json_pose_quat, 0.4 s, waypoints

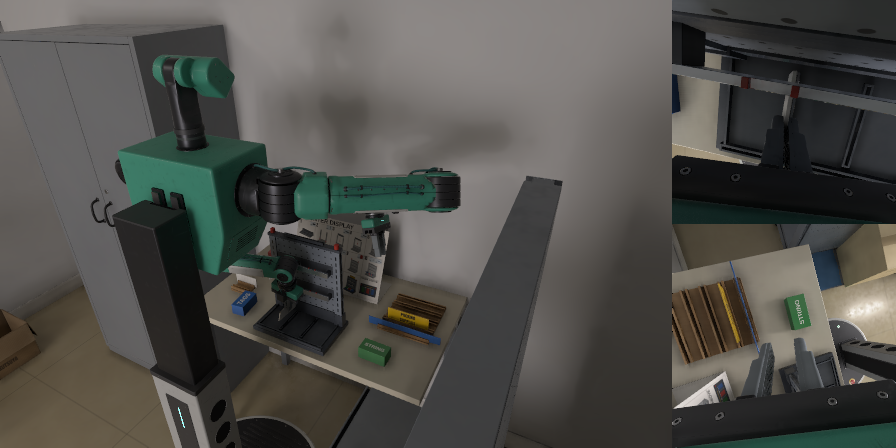R 458 -345 351, -27 -30 -92, -96 11 25, 22. L 337 -25 94, 18 18 -97, -2 -98 -19, 3. Base. Camera -706 -856 1149, 76 44 -48, 49 -87 -4
{"right": {"position": [0.458, -0.345, 0.351], "rotation": [0.205, 0.668, -0.715, 0.015], "gripper": 0.022}, "left": {"position": [0.337, -0.025, 0.094], "rotation": [0.094, -0.992, 0.017, -0.087], "gripper": 0.003}, "base": [0.000, 0.000, 0.000]}

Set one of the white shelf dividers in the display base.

{"right": {"rotation": [0.206, 0.668, -0.715, 0.015]}, "left": {"position": [0.334, -0.025, 0.086], "rotation": [0.094, -0.992, 0.016, -0.087], "gripper": 0.000}, "base": [0.000, 0.000, 0.001]}
